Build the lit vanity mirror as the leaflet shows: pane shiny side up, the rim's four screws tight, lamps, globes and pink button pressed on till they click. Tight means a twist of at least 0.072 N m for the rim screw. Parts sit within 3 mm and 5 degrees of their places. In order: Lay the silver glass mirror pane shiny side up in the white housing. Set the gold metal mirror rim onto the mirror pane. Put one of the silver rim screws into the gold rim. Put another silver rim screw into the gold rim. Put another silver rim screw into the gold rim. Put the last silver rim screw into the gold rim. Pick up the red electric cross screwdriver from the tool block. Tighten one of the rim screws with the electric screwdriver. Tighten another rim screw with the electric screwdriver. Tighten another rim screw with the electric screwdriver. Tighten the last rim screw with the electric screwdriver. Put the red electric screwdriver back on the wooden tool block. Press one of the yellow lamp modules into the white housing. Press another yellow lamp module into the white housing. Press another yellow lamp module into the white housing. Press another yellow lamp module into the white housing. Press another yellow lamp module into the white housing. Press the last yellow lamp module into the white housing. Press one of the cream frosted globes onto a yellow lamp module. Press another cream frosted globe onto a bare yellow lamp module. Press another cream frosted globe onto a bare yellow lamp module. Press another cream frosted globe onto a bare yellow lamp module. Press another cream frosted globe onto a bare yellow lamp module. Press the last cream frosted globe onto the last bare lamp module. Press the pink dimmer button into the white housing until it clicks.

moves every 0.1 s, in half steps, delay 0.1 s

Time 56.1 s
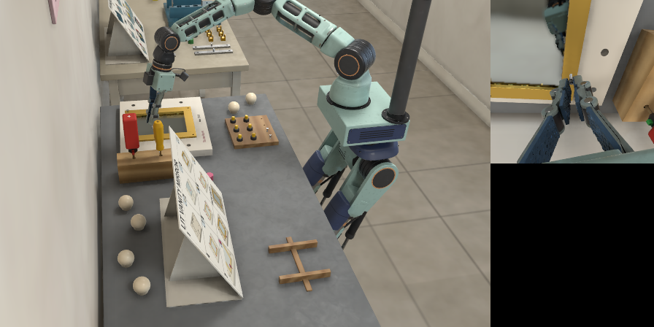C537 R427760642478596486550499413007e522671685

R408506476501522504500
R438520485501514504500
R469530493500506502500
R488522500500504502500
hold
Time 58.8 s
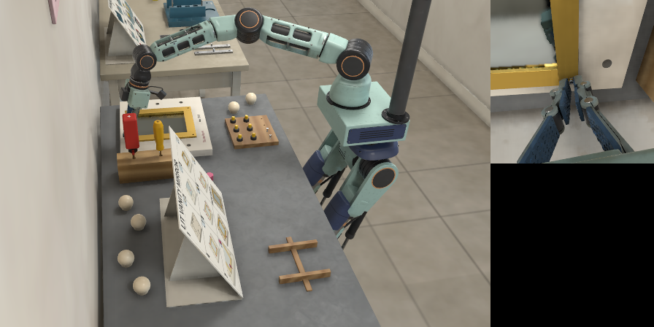C537 R413772638475596489541500409015e513685671

hold
hold
hold
R500480500
R506462503500502498500
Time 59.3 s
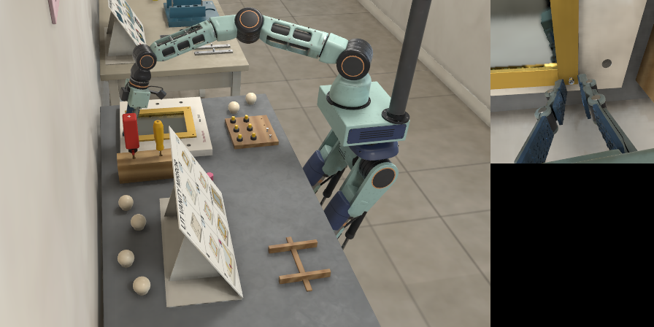C537 R413770638475596489540500409022e513684671

R532460515501504496500e518462531
R561472527501504494500
R583482540503504494500
R597494544503504492500
R602500547501504492500e556438563
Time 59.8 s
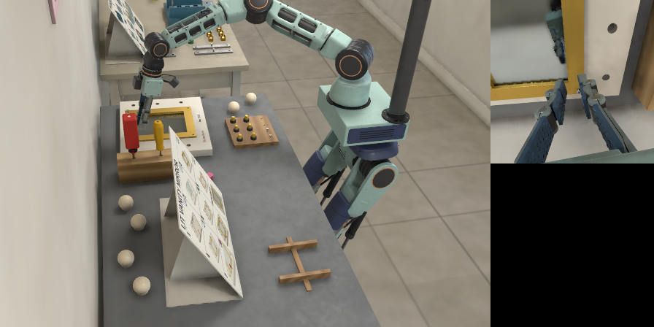C537 R430763646478597492537500407022e522668684

R602500547501504492500e558446559
R604500548501504492500
R603500545501504490500
R604500548501506490500
R604500548501506490500e562456533
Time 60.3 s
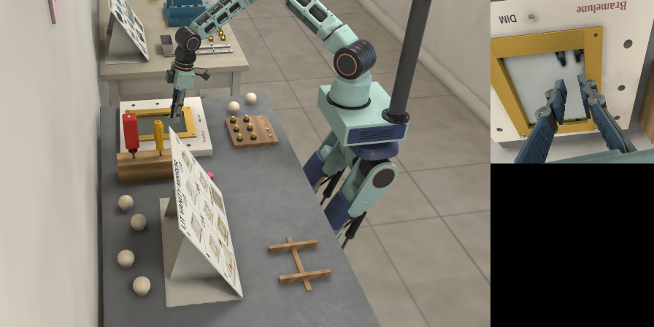C537 R457763659484598494533500405022e539653697

R604500548501504490500e564462532
R602502547501504490500e565462526
R595502544501504492500e560464519
R589506541501504492500e554470516
R561518527e529488510
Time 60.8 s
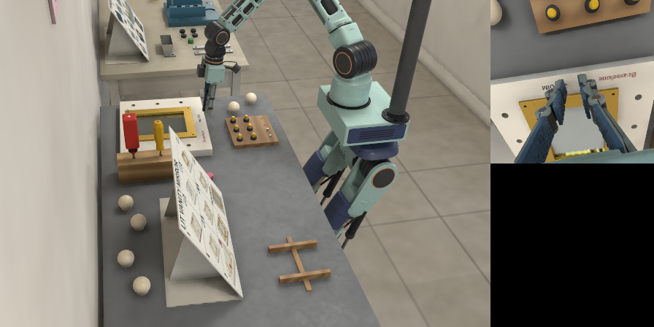C537 R484764671489599496529500404022e556642703

R529528512e503504507
R510522503501500496500e493510503
hold
hold
hold
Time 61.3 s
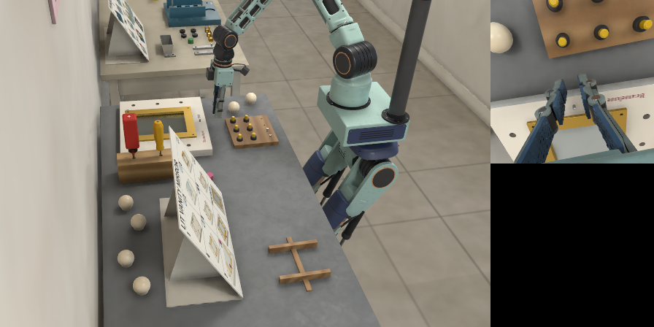C537 R488767673491600497528499404022e557643704

hold
B500504500
B500511500
B499518500
B499524500
R500500500 B499529500
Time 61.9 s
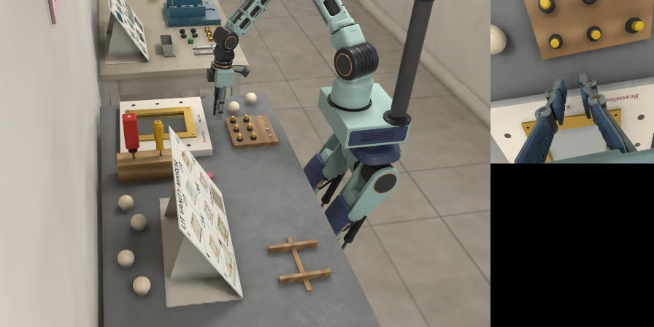C537 R489767668491600496528499404022e558643697

B499532500
B499533500
B499532500
B499530500
B499525500
